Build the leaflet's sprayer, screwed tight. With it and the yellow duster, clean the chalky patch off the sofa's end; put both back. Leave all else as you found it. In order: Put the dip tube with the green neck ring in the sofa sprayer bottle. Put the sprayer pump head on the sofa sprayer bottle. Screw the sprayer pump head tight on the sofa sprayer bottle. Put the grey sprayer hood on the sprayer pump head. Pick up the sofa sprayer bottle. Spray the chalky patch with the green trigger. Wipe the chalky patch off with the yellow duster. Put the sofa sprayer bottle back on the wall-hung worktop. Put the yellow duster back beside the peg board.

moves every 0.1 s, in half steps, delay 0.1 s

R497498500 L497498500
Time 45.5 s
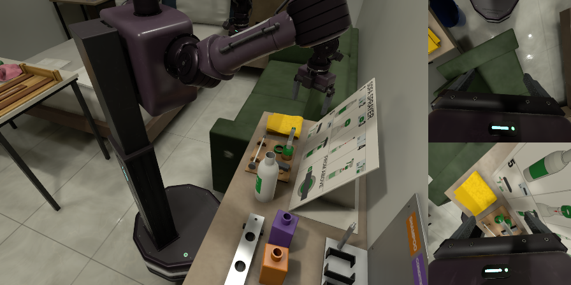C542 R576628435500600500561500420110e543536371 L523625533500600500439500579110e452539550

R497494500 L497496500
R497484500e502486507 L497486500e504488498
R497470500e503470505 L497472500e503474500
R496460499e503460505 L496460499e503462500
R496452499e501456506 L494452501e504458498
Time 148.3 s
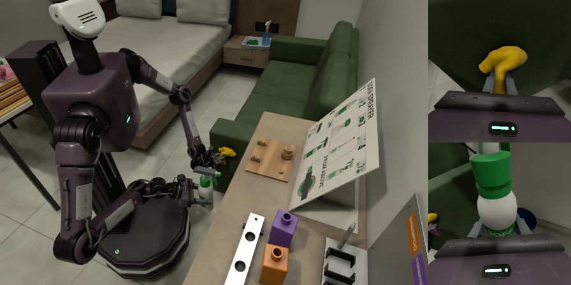C542 R488718407590542512513500401059e398668332 L503766511561541568567520428019e450666520

L555516483500498500490
L554476485
L536446494
L501436508
L468446523
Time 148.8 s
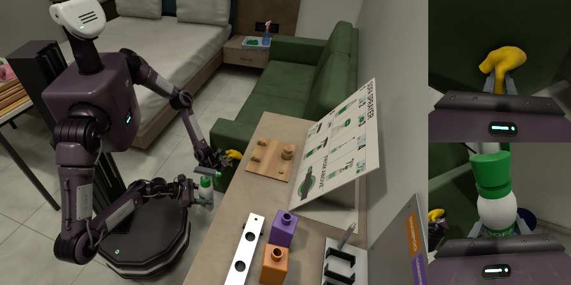C542 R488718407590542512513500401059e398668332 L513764506560542568567520428018e452668512

L448480532
L446516531
L469548521
L501562508
L535546492
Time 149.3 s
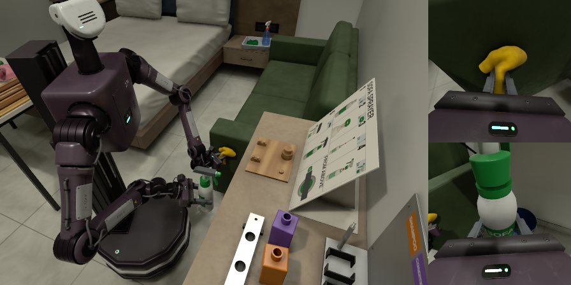C542 R488718407590542512513500401059e398668332 L503766511561541568567520428018e450666519

L555516483
L553476486
L540446489
L528448479
L519460464
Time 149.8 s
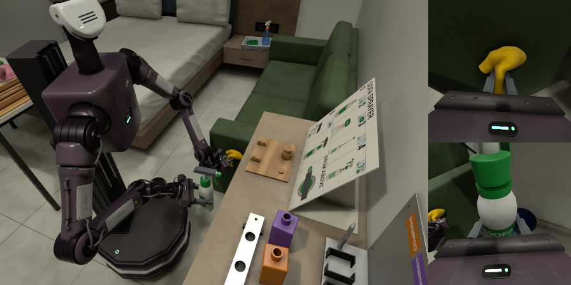C542 R488718407590542512513500401059e398668332 L515763505560542568567521428018e453667512

L519462443
L520460426
L519458420
L518458424
L514466439
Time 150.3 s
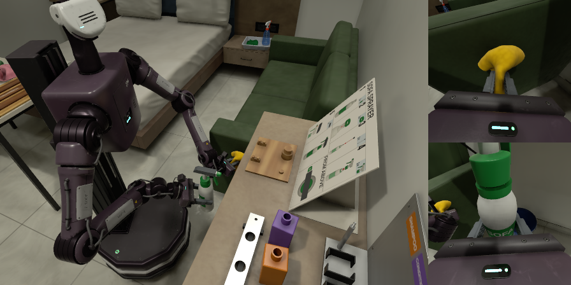C542 R488718407590542512513500401059e398668332 L520753486560541568567521429018e455666504

L510476459
L505486481
L501494496498496499500
hold
hold
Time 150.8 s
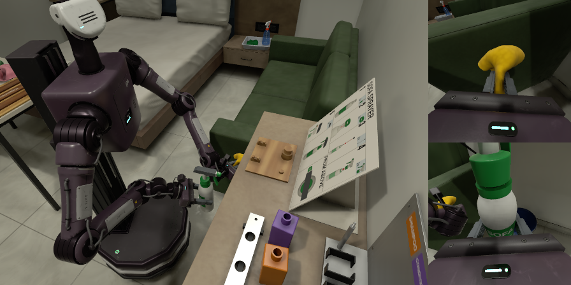C542 R488718407590542512513500401059e398668332 L522749480560541569568520429018e456666500

hold
hold
hold
hold
hold
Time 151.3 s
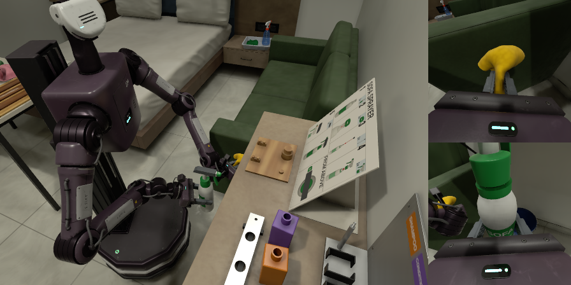C542 R488718407590542512513500401059e398668332 L522750480560541569568520429018e456666500

hold
R499490502e508492499 L497492500e498494499
R499480502e508482499 L497482500e498484499
R499468502e503470500 L499470502e500472497
R496460502e500462500 L499458502e501462498
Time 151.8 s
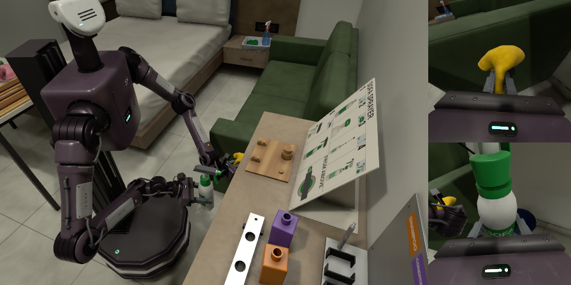C542 R488716407590542512513500401059e399666332 L522747480560541569568520429018e456665501

R497450500e501458498 L499448502e502456504
R497448500e501458498 L499448502e502456504
R499452502e500460500 L499454502e500460500
R499458502e502462501 L497458503e500460497
R497458503e502462501 L496460502e500460497
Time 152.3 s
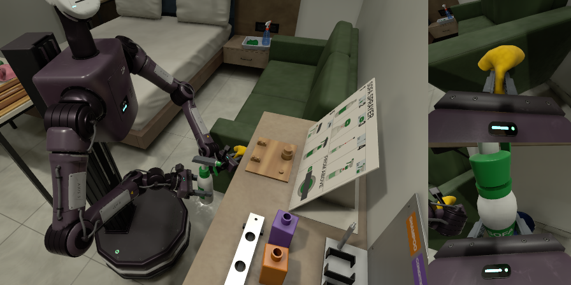C542 R488702407590542512513500401059e399653331 L522733480560541569568520429018e456651502

R499458502e502460501 L499460502e499460494
R497458500e502460501 L499460502e499460494
R497458500e502460501 L497458500e501460496
R499460502e502462501 L497460500e499460494
R499456502e502460501 L499458502e500460497
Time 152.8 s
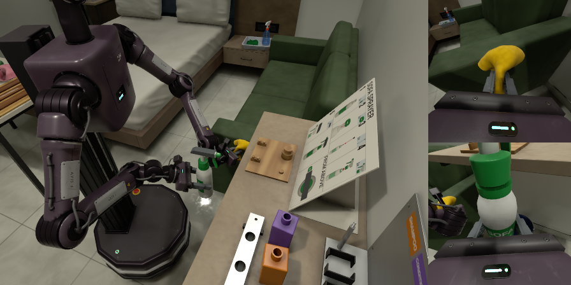C542 R488691407590542512513500401059e399642331 L522722480560541569568520429018e456640502

R499456502e502460501 L499458502e500460497
R497460500e502460501 L497460503e499460494
R496458502e502460501 L499458502e501460496
R497456503e502460501 L499458502e500460497
R499458502e502460501 L499458502e499460494
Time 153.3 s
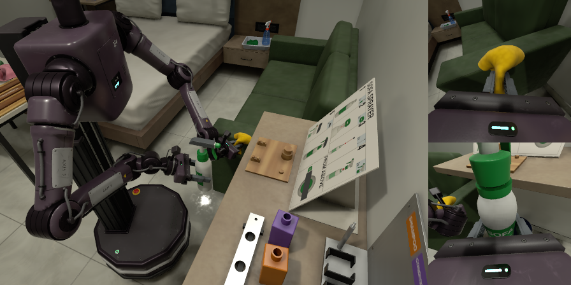C542 R488680407590542512513500401059e399631332 L522711480560541569568520429018e456629502

R499464502e502462501 L496466502e498462490
R497474500e502466504 L497474500e499468486
R497486500e503482503 L499486502e499482489
hold
hold
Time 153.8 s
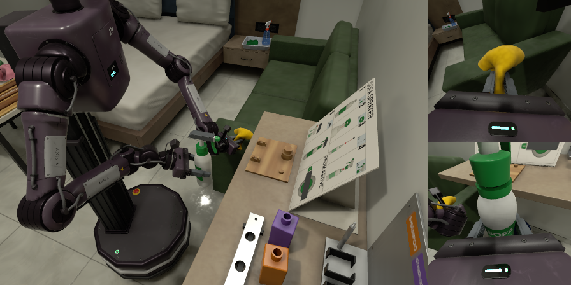C542 R488675407590542512513500401059e399624332 L522706480560541569568520429018e456623500

hold
hold
hold
R508476494500506500500 L500484500499512504500
R520456483501512498500 L500470497497526510500
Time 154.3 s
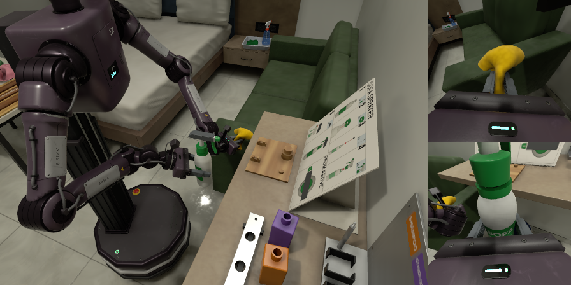C542 R489673406590542510511500401059e399624332 L522705480562542566564521427018e457622503

R530438473501516498500 L498460499494536516500
R536428465500520497500 L498456499495542519500
R539422462501522498500 L500450497495548519500
R539424462501522498500 L498448493493552521500
R541432463500520497500e528512516 L496446492494554523500
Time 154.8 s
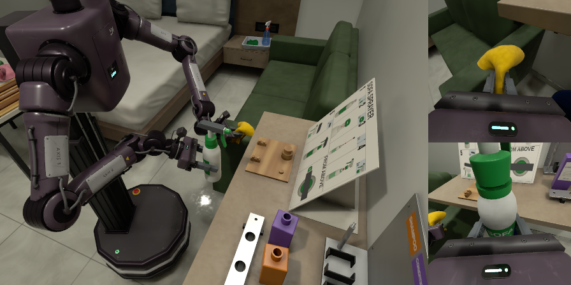C542 R498657398591542496495501400059e401625332 L522694479573555540532524408018e461610521

R543444463500520497500 L494444492495556525500
R548458464501518498500 L492442494494558526500
R552470465501516498500 L489442494494558526500e483398571
R556482466501514498500 L488440493492560525500e455426580
R559492466500512500500 L488438493492560525500e442450577
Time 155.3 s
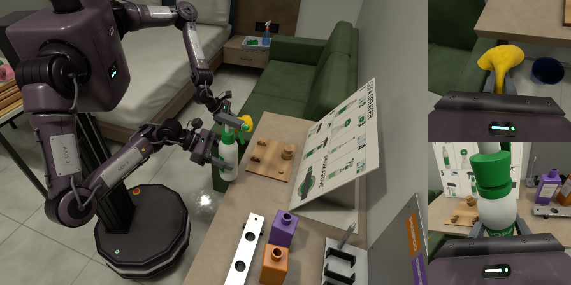C542 R512646388589541481479502402059e409628337 L520679477569573499478520404017e463582540

R559500466498510499500 L491438492494558523500e450458557
R559502466500510500500 L492440491494556523500
R558504468500510500500 L502444488494550523500
R557504469500510500500 L510448488495542522500
R547508474501510498500 L523454485498532519500
